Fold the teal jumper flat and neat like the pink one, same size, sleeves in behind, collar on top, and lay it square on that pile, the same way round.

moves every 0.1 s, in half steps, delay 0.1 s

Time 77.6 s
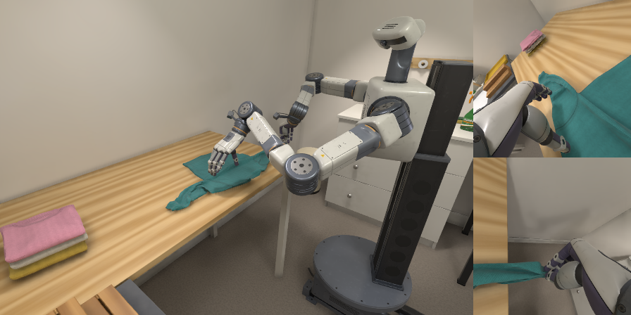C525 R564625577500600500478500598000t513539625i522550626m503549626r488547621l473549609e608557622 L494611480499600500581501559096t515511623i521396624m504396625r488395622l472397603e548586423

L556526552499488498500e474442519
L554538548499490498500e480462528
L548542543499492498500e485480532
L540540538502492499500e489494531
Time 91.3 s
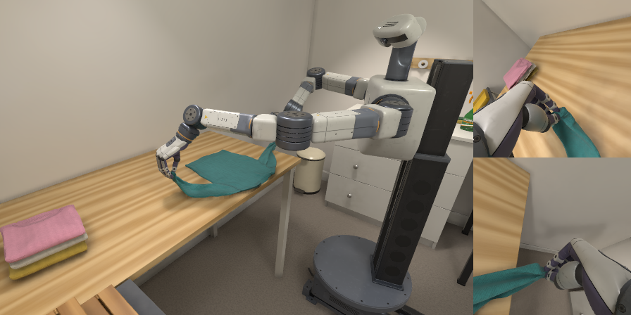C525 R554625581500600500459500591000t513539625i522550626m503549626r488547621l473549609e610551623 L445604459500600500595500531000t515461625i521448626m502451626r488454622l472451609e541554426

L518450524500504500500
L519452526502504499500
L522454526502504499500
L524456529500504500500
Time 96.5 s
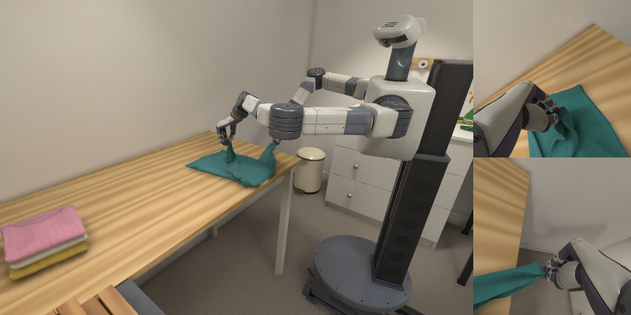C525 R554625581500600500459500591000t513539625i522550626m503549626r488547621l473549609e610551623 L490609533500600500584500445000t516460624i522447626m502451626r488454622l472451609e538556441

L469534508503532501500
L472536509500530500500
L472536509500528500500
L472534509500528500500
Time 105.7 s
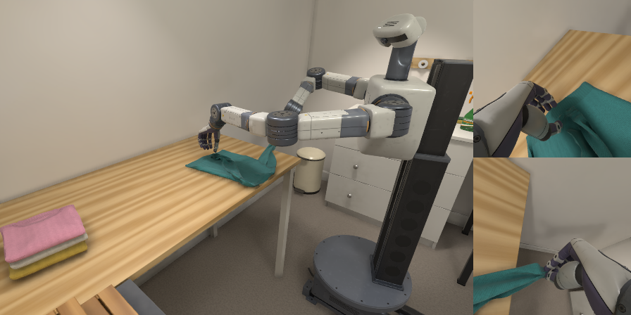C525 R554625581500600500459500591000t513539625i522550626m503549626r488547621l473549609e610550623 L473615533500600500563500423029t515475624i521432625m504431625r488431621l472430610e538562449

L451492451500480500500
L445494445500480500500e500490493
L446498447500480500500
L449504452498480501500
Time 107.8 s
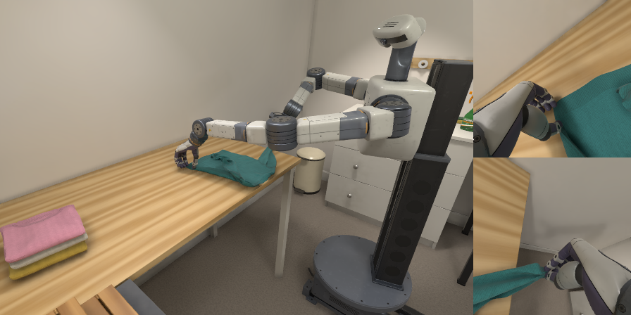C525 R555625581500600500459500591000t513539625i522550626m503549626r488547621l473549609e610551623 L451626512500600500585500447029t515475624i521432625m504431625r488431621l472430610e538568452

hold
L500508500
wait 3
Lt501499500
Lt501495500i500504500m500504500r500505500l500505500
hold
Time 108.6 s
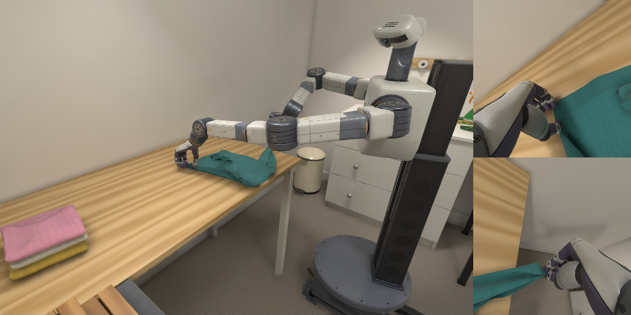C525 R555625581500600500459500591000t513539625i522550626m503549626r488547621l473549609e610551623 L451626512500600500585500447027t515475624i521433625m504432625r488432622l472431610e538568452

Li500504500m500504500r500505500l500506500
Lt500496500i500505500m500504500r500505500l501506500
Lt500496500m500504500r500505500l501506500
Lt500495500i500505500m500504500r500505500l500506500
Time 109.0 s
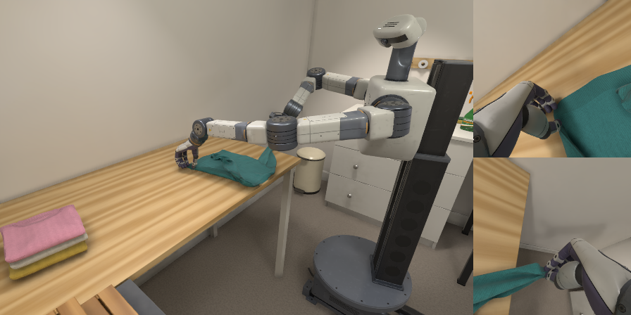C525 R555625581500600500459500591000t513539625i522550626m503549626r488547621l473549609e610551623 L451626512500600500585500447018t515471624i521439625m504438625r488439622l473439610e538568452

Lt500495500i500505500m500504500r500505500l500506500
Lt500494500i500505500m500504500r500505500l500506500
Lt500494500i500505500m500504500r500505500l500506499
Lt500493500i500505500m500504500r500505500l500506499
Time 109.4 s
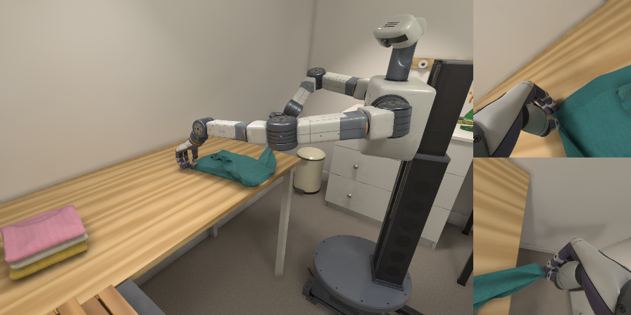C525 R555625581500600500459500591000t513539625i522550626m503549626r488547621l473549609e610551623 L451626512500600500585500447009t514467625i521444626m504443625r488445622l472446610e538568452

Lt501493499i500506499m500504500r500505500l500505500
Lt501492499i500506499m500505500r500505500
Lt501492499i500505499m500505500r500505500
Lt501498499i500505499m500505500
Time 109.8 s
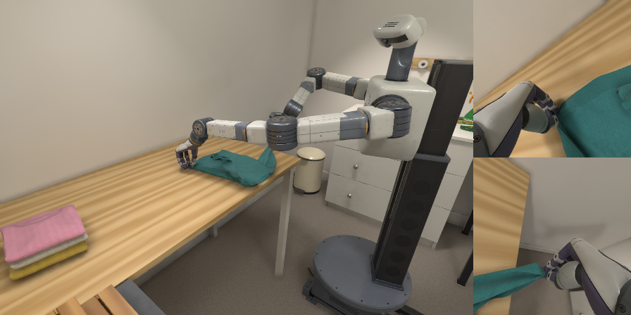C525 R555625581500600500459500591000t513539625i522550626m503549626r488547621l473549609e610551623 L451626512500600500585500447000t514463625i521448626m504448625r487451622l472451610e538568452

Lm500505500
Lt501489497i499505498m500501499
Lt503475491i498511495m500503497
Lt505463484i498517492m501506496
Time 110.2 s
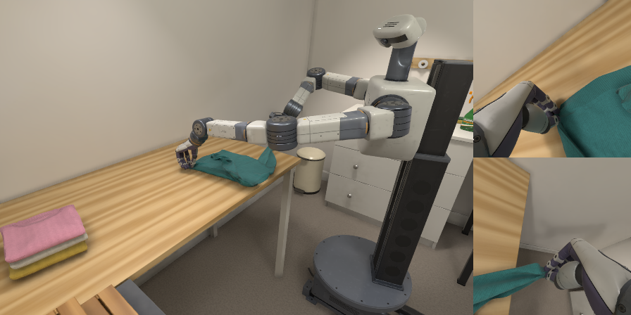C525 R555625581500600500459500591000t513539625i522550626m503549626r488547621l473549609e610551623 L451626512500600500585500447000t514462625i521448626m504451624r487453622l472451610e538568452

L499508498t505462481i498521490m501507496
hold
hold
hold
hold
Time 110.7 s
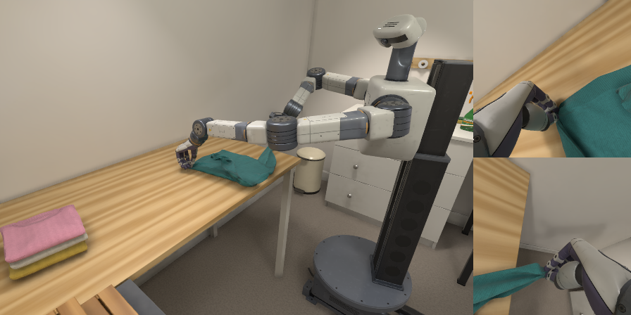C525 R555625581500600500459500591000t513539625i522550626m503549626r488547621l473549609e610551623 L451626512500600500585500448000t514459625i521446626m505454623r487453622l472451610e538568452

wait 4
L500510500
hold
hold
hold
L500508500
hold
hold
L500502500497500502500
L501494502493502504500
L503486505491502504500
L506476508487502506500
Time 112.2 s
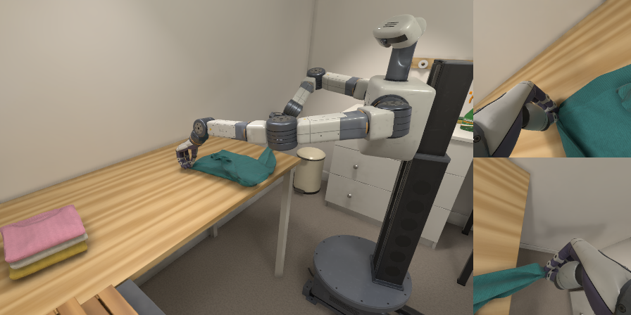C525 R554625581500600500459500591000t513539625i522550626m503549626r488547621l473549609e610551623 L451626512498600497585500447000t514458624i521446627m505454623r487453622l472451610e538566451

L509474513483506511500
L513476516480508513500
L516478521475506517500
L519482526473508520500
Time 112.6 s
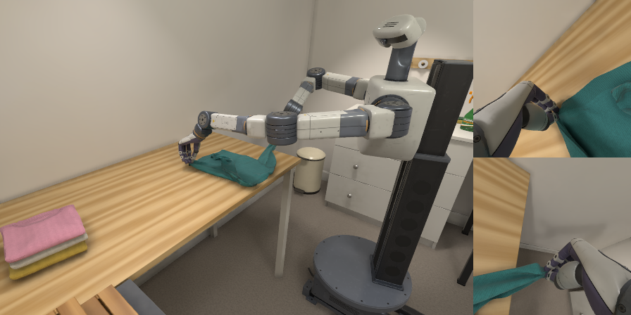C525 R554625581500600500459500591000t513539625i522550626m503549626r488547621l473549609e610551623 L453620514489598484583500444000t514458624i521446627m505454623r487453622l472451610e537562452

L520488527473508520500
L519496526474508519500e500478522
L522504529474508519500
L523514528474506519500
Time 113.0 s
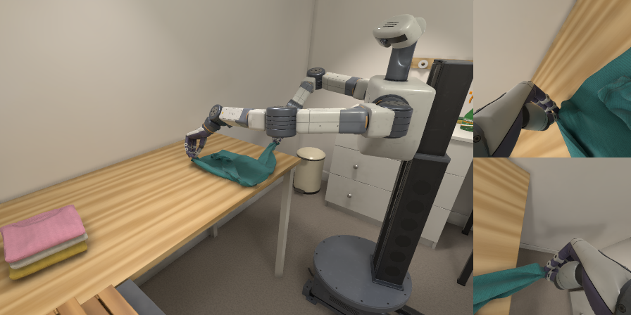C525 R554625581500600500459500591000t513539625i522550626m503549626r488547621l473549609e610550623 L457618519473590466579500439000t514458624i521446627m505454623r487453622l472451609e537557456

L520520527474504519500
L517522525476504518500
L514522522483504514500
L510522515488502511500
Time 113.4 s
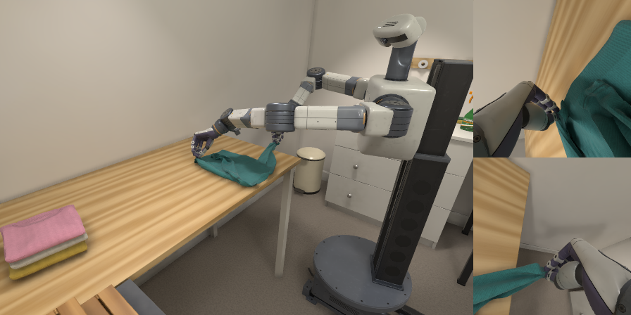C525 R554625581500600500459500591000t513539625i522550626m503549626r488547621l473549609e610551623 L460621525460578452577500436000t514458624i521446627m505454623r487453622l472451610e538559464

L507520510491500508500
L506518508493500504500
L502510503497500502500
hold
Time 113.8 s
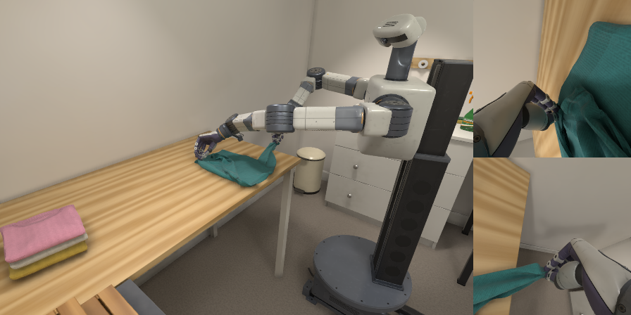C525 R554625581500600500459500591000t513539625i522550626m503549626r488547621l473549609e610551623 L462625527456573447577500436000t514458624i521446627m505454623r487453622l472451609e539561467

hold
hold
hold
L497500495
L492500491
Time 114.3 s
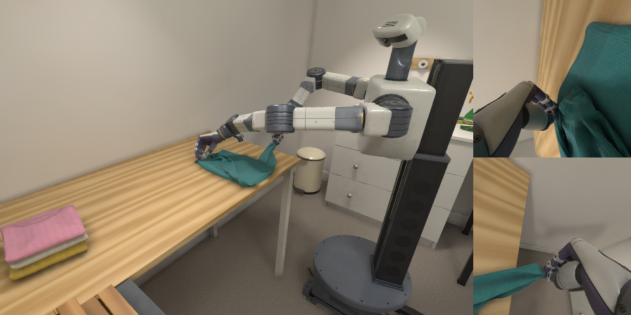C525 R554625581500600500459500591000t513539625i522550626m503549626r488547621l473549609e610551623 L462625526456573447577500436000t514458624i521446627m505454623r487453622l472451609e539561467

L491502489
L492502491
L494500494
hold
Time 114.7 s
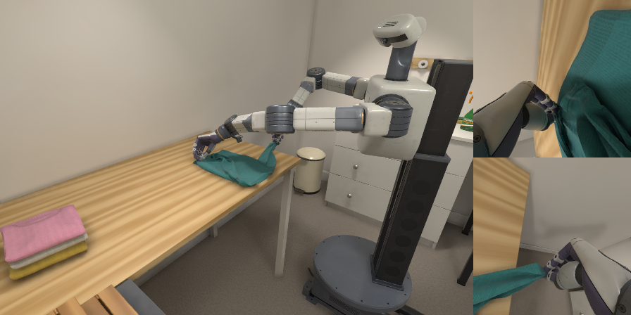C525 R554625581500600500459500591000t513539625i522550626m503549626r488547621l473549609e610551623 L460625524456573447577500436000t514458624i521446627m505454623r487453622l472451609e539561466

L499502498
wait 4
L499502498
hold
hold
hold
Lt505470484i498520491m500502498r500498500l500498500
Lt503489494i499505497m499492501r500493500l499491501
Lt501512500i499492498m499484502r499482501l499481501
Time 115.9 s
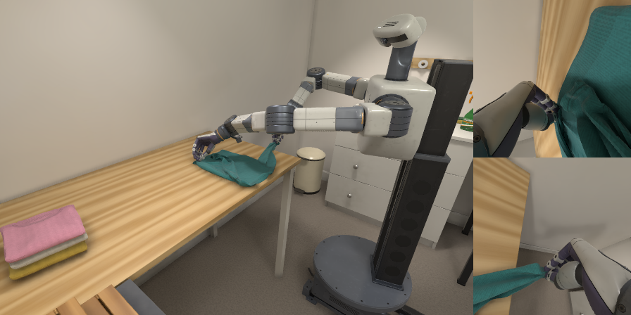C525 R554625581500600500459500591000t513539625i522550626m503549626r488547621l473549609e610551623 L460625524456573447577500436000t514457624i522445627m505453623r488452622l472450609e539562466

Lt501520501i499485500m499481503r499480501l500480500
Lt501523501i500484499m500484501r501487500l501486499
Lt500513500i500485499m500490500r501492499l502494499
Lt500503500i500490499l501497499
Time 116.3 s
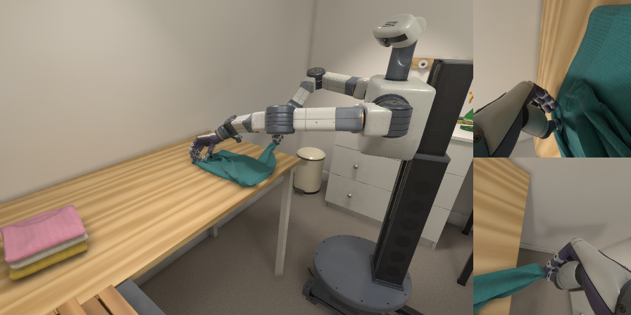C525 R554625581500600500459500591000t513539625i522550626m503549626r488547621l473549609e610551623 L460625524456573447577500436029t515476624i521432625m504433625r487433622l472429610e539562466

hold
hold
Lt500495499r500502500l500502500
Lt501490498i500503500m500502500
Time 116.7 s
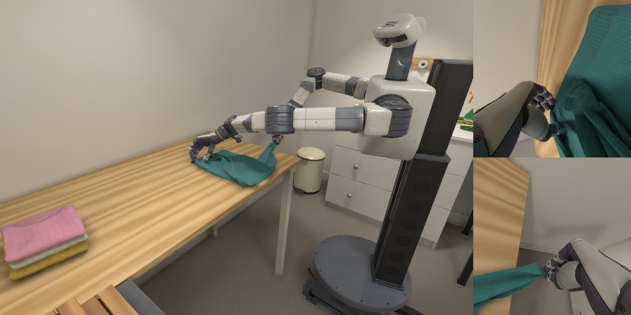C525 R554625581500600500459500591000t513539625i522550626m503549626r488547621l473549609e610551623 L460625524456573447577500436034t515476624i521425624m504429625r488430622l473428609e539562466

L500498500t501485497i500507500m500503499
Lt501486497i500507500m500504499
L500498500t500492498r500501500l500502500
L500498500t500499500m500502500r500503500l500503500
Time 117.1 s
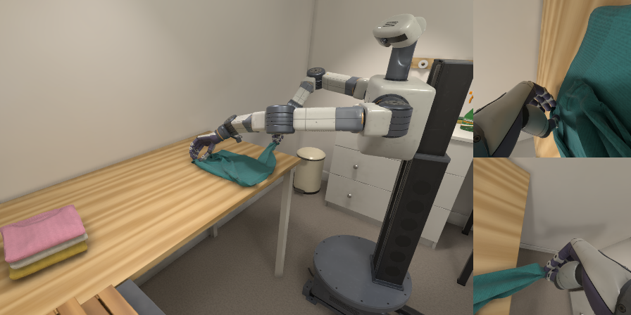C525 R554625581500600500459500591000t513539625i522550626m503549626r488547621l473549609e610551623 L460625524456573447577500436013t516461621i521432624m504433624r488432622l473430609e539561466

L500496500t499504502r500503500l500503500
L501488502t499506502i500499500m500501501r500503500
L504476507t500505502l500502500
L507460507502500499500t500513502i500498501m500496501r500494500l500495500
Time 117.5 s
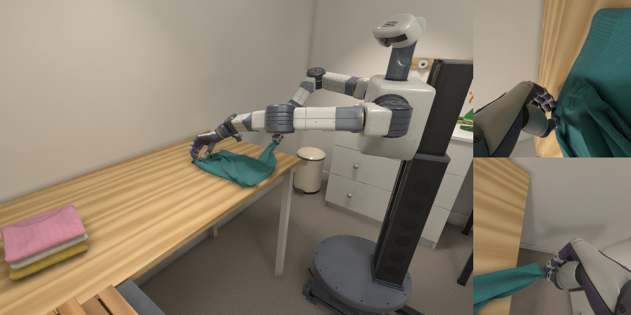C525 R554625581500600500459500591000t513539625i522550626m503549626r488547621l473549609e610551623 L460622525456573447577500436018t515466623i521431624m504434625r488435622l473433609e538560465

L504448502507498496500e495466489
L498442487512496489500r500495500l500495500e497462471
L494440466521494484500e495466448
L490444444526492481500e496472428
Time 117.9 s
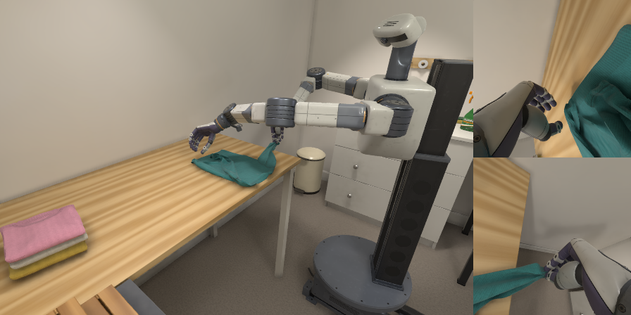C525 R555625581500600500459500591000t513539625i522550626m503549626r488547621l473549609e610551623 L461611522463580453578500438032t515476624i521430625m504430625r488429622l472428609e538553459

L486450428527492480500e497480420
L487456420527490480500e505482413
L491458417527490480500
L495464420522492483500
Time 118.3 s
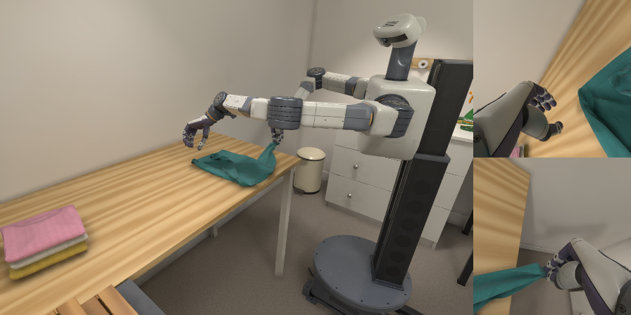C525 R554625581500600500459500591000t513539625i522550626m503549626r488547621l473549609e610550623 L459601506478593469582501443032t515477624i521430625m504430625r488429622l472427609e538549441

L496466421518492488500
L500466421515490490500
L505468420513490491500
L509470415514490493500
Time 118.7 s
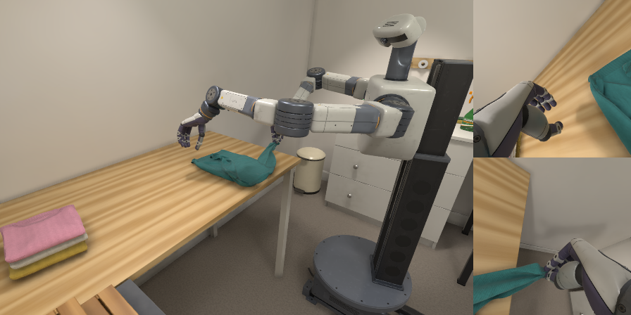C525 R554625581500600500459500591000t513539625i522550626m503549626r488547621l473549609e610551623 L459594489487597480586501449032t515477624i521430625m504430625r488429622l472427609e542548425

L510472410516490492500e527494429
L513476407515490490500e533494430
L514476405515490490500e533498435
L516480408513492491500
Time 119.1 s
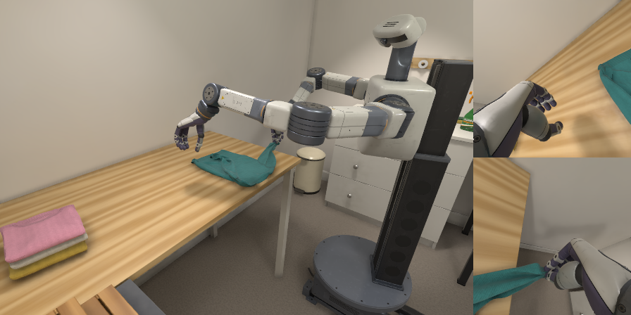C525 R554625581500600500459500591000t513539625i522550626m503549626r488547621l473549609e610551623 L462588470495599491590501456032t515477624i521430625m504430625r488429622l472427609e549547410

L515482411512492492500
L515486425510492493500
L514492438508494494500
L510496460505496497500
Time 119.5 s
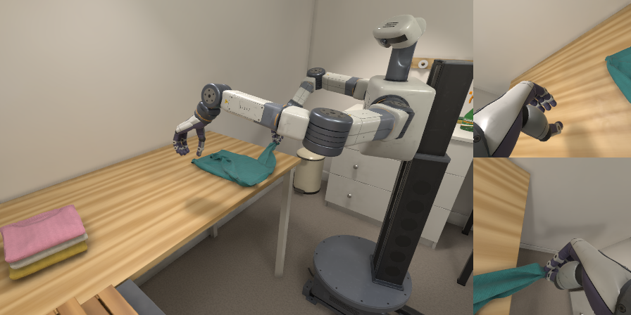C525 R554625581500600500459500591000t513539625i522550626m503549626r488547621l473549609e610551623 L466585454500600499592500460032t515477624i521430625m504430625r488429622l472427609e556549399

hold
hold
L498500501
hold
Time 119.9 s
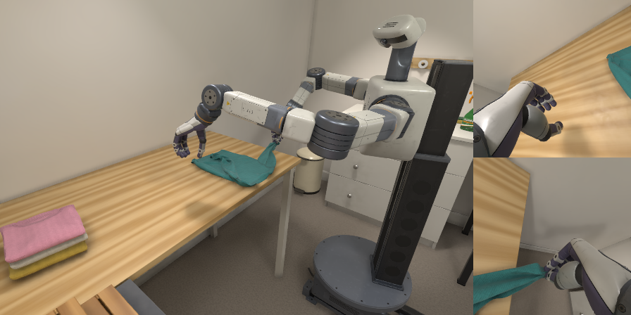C525 R554625581500600500459500591000t513539625i522550626m503549626r488547621l473549609e610551623 L466585451500600500592500461032t515477624i521430625m504430625r488429622l472427609e557549398

R503500501 B500500501
R505500504 B500500503
R506500508500502500500 B500500505
R509500513500504500500 B500500508
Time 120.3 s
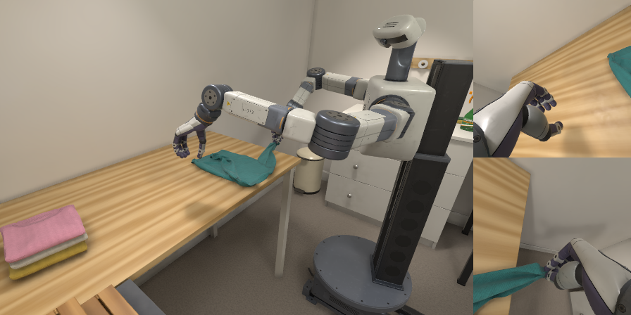C525 R555625581500600500459500591000t513539625i522550626m503549626r488547621l473549609e609551623 L467585450500600500592500462032t515477624i521430625m504430625r488429622l472427609e558549397

R513500516500506500500 B500500510
R515500519500506500500 B500500513
R519500521500506500500 B500500515
R522500526500506500500 B500500517
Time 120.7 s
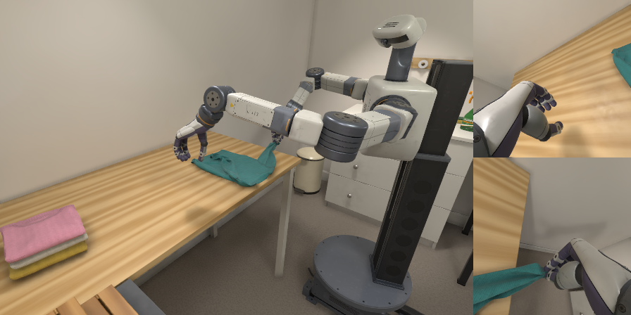C525 R555625581500600500459500591000t513539625i522550626m503549626r488547621l473549609e608551624 L469585443500600500594500466032t515477624i521430625m504430625r488429622l472427609e562549393

R523500528500508500500 B500500519
R524500529502508499500 B500500520
R525500531502508499500 B500500521
R527500533500510500500 B500500522
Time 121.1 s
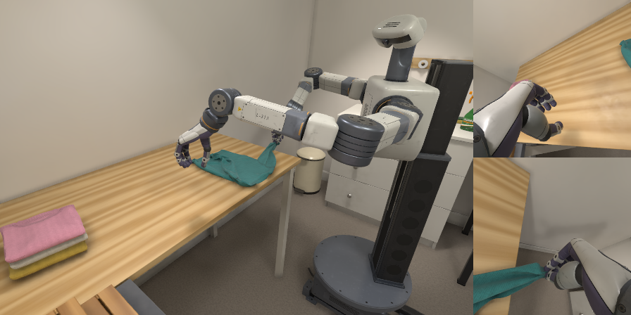C525 R555625581500600500459500591000t513539625i522550626m503549626r488547621l473549609e606551625 L472585431500600500596500471032t515477624i521430625m504430625r488429622l472427609e568549388

R528500534500510500500 B500500523
R529500533500510500500 B500500523
R528500532500510500500 B500500523
R527500533500508500500 B500500522
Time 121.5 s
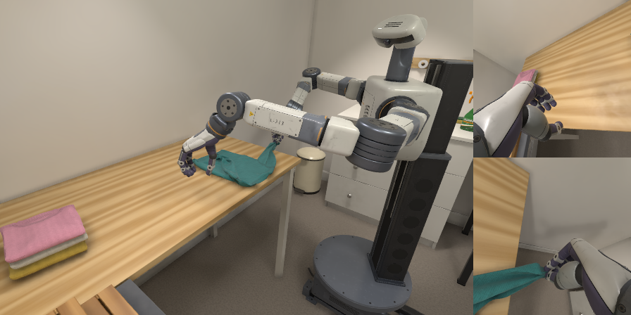C525 R555625581500600500460500591000t513539625i522550626m503549626r488547621l473549609e604551627 L478585418500600500598500478032t515477624i521430625m504430625r488429622l472427609e577549382

R527500533500508500500 B500500522
R525500531500508500500 B500500521
R523500528500508500500 B500500519
R522500526500508500500 B500500518
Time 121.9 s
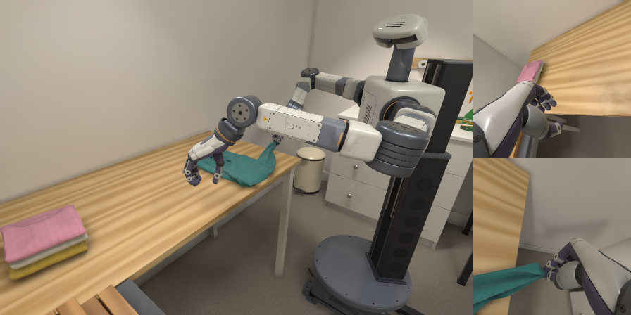C525 R555625582500600500459500591000t513539625i522550626m503549626r488547621l473549609e603552628 L483585407500600500599500484032t515477624i521430625m504430625r488429622l472427609e584549377

R520500523502508499500 B500500516
R516500521502506499500 B500500514
R513500516500504500500 B500500511
R511500512e512492507 B500500509
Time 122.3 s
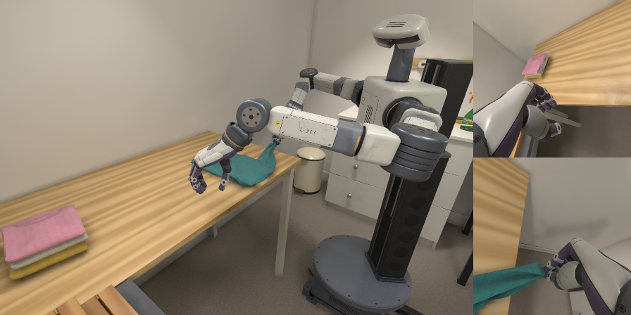C525 R555625581500600500459500591000t513539625i522550626m503549626r488547621l473549609e602552628 L487585399500600500599500489032t515477624i521430625m504430625r488429622l472427609e590549373

R507500510500502500500e507494503 B500500506
R503500505500502500500 B500500504
hold
hold
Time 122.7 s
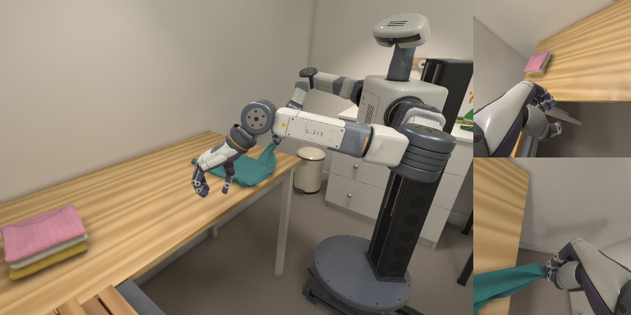C525 R555625581500600500459500591000t513539625i522550626m503549626r488547621l473549609e601551628 L489585397500600500600500490032t515477624i521430625m504430625r488429622l472427609e591549372

hold
hold
R487500506500496500500
R473498510500494500500
R464496514500490500500
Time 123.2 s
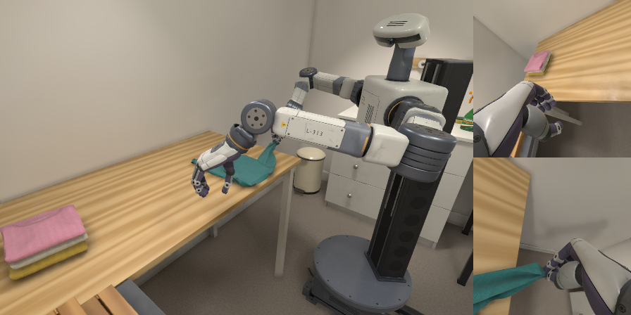C525 R553625582500600500457500591000t513539625i522550626m503549626r488547621l473549609e601551628 L489585397500600500600500490032t515477624i521430625m504430625r488429622l472427609e591549372

R460492512500486500500
R465482509500488500500
R472468504500490500500
R478454500498490501500
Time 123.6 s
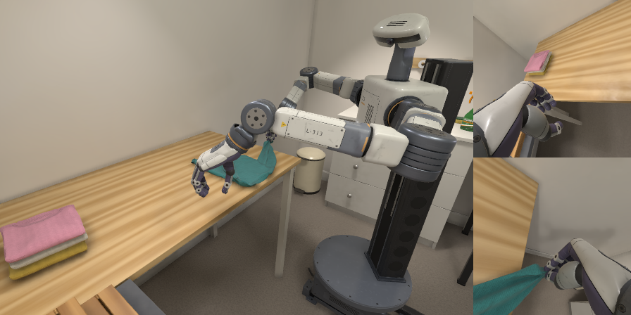C525 R545622584500600500450500587000t513539625i522550626m503549626r488547621l473549609e602549628 L489585397500600500600500490032t515477624i521430625m504430625r488429622l472427609e591549372

R482444495498488501500
R487442492500488500500
R487442487501488502500
R487446484500488500500
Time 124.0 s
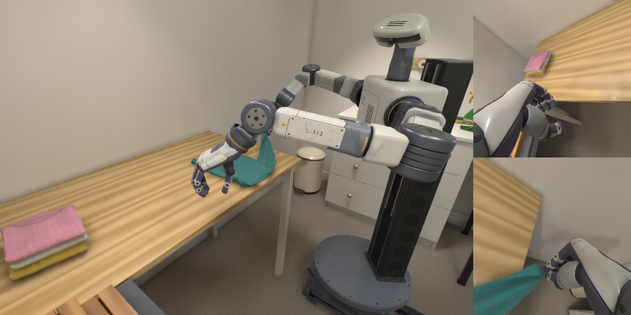C525 R541610583500600500443500582000t513539625i522550626m503549626r488547621l473549609e604545629 L489585397500600500600500490032t515477624i521430625m504430625r488429622l472427609e591549372

R486446483500488500500
R485446484500488500500e497470492
R483448482500488500500
R484450479500488500500
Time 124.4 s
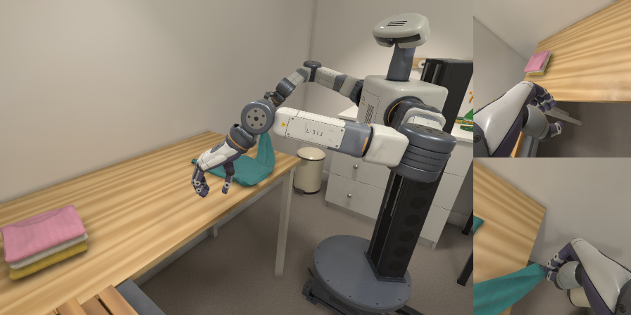C525 R538598579500600500435500576000t513539625i522550626m503549626r488547621l473549609e603539627 L489585397500600500600500490032t515477624i521430625m504430625r488429622l472427609e591549372

R481452479500488500500
R480454477500486500500
R479454476500486500500
R477456472500486500500
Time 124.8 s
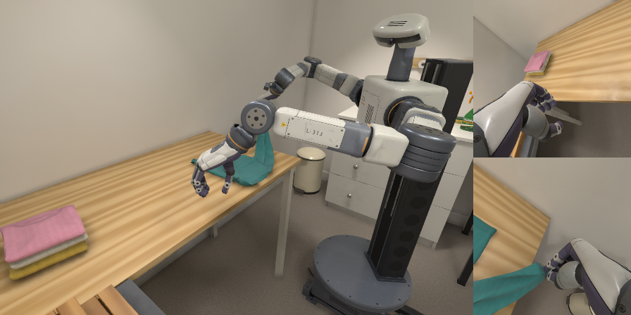C525 R534588574500600500428500570000t513540625i522550626m503549626r488547621l473549609e601535625 L489585397500600500600500490032t515477624i521430625m504430625r488429622l472427609e591549373

R475456469500484500500
R472458468500486500500
R471460467500486500500
R470462465498486501500
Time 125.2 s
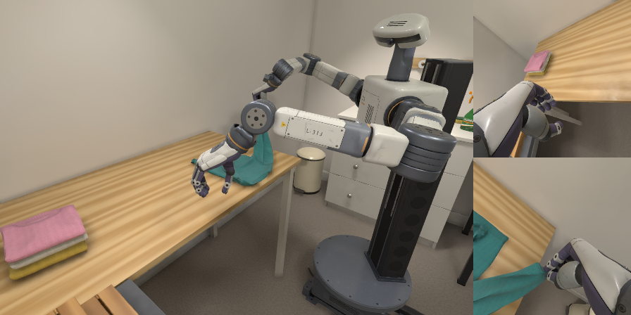C525 R529578568500600500421500561000t513540625i522550626m503549626r488547621l473549609e596531620 L489585397500600500600500490032t515477624i521430625m504430625r488429622l472427609e591549372

R470466465498486501500
R470470465501486502500
R468476463501486502500
R467478462500486500500
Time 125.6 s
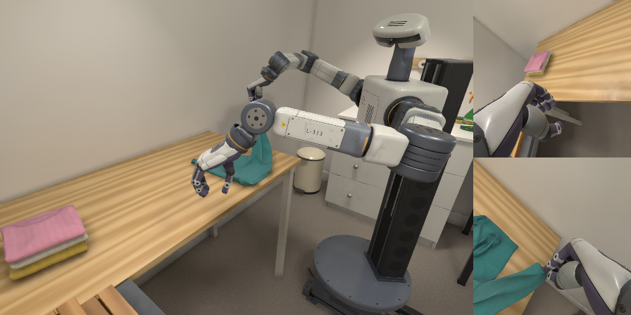C525 R522571560500600500415500553000t513540625i522550626m503549626r488547621l473549609e591528614 L489585397500600500600500490032t515477624i521430625m504430625r488429622l472427609e591549373

R466478460500488500500
R465480458500488500500e474484464
R465482458498488501500e477484465
R465482458498488501500
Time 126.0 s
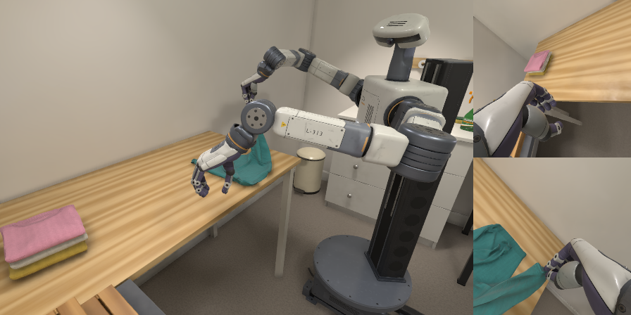C525 R514567551500600500410500544000t513540625i522550626m503549626r488547621l473549609e586524607 L489585397500600500600500490032t515477624i521430625m504430625r488429622l472427609e591549372

R464484457500488500500
R461486456500488500500
R461488456501488502500
R464492457499488503500
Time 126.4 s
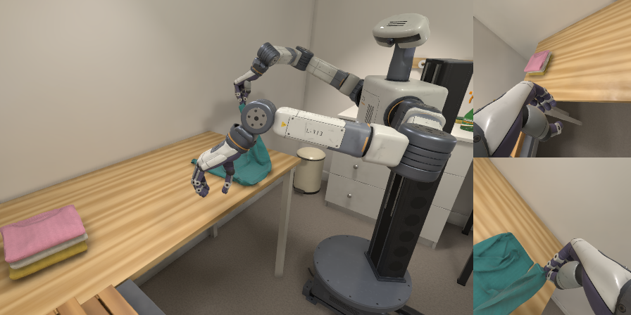C525 R506563542501600500407500536000t513540624i522550626m503549626r488547621l473549609e580523598 L489585397500600500600500490032t515477624i521430625m504430625r488429622l472427609e591549372

R464496457499488503500
R464500457501488504500
R464502457502488506500
R464506457501488509500
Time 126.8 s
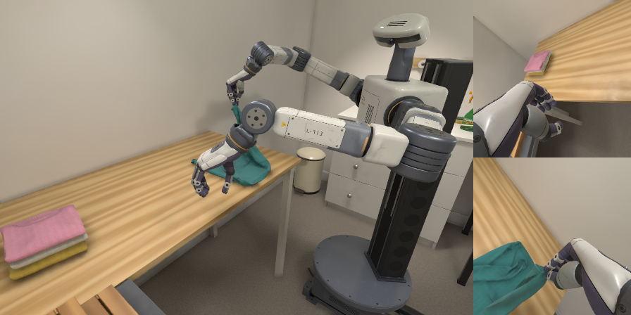C525 R499563532498600501404498527000t513540624i522550626m503549626r488547621l473549609e575524590 L489585397500600500600500490032t515477624i521430625m504430625r488429622l472427609e591549372

R464510457501488509500
R464512457501488509500
R464514457501488509500
R467516457502490511500
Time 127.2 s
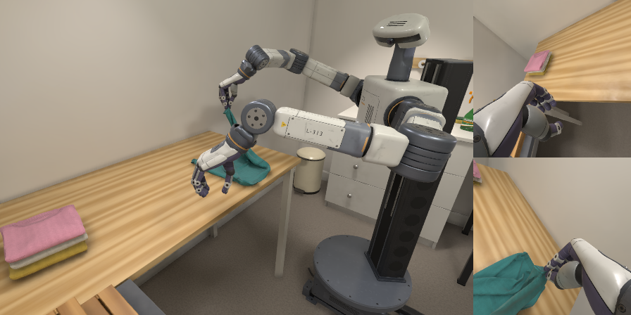C525 R490565523492600501402492518000t513540624i522550626m503549626r488547621l473549609e570526582 L489585397500600500600500490032t515477624i521430625m504430625r488429622l472427609e591549373

R467518457501490509500
R466518460501490509500
R467520462502490506500
R467524462501490504500m502488494
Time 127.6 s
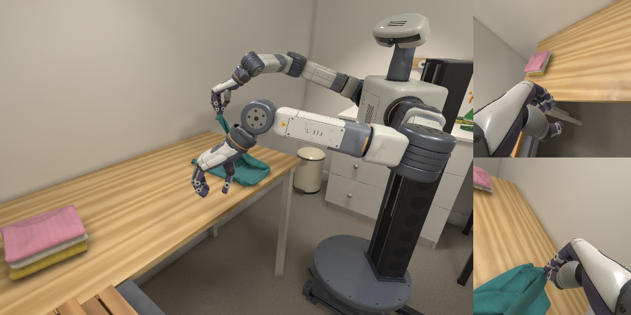C525 R483569514486599502402486511000t513540624i522550626m503549626r488547621l473549609e567530574 L489585397500600500600500490032t515477624i521430625m504430625r488429622l472427609e591549372

R467526462499492503500
R468530463498494501500t507536481
R470532465500492500500
R473534467500492500500
